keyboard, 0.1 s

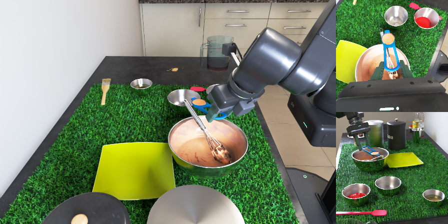R 122 358 504, -22 87 44, 90 1 44, 43. Camera 509, -1 57 82, 100 2 0

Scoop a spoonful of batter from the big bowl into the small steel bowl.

> d1 w26 x5
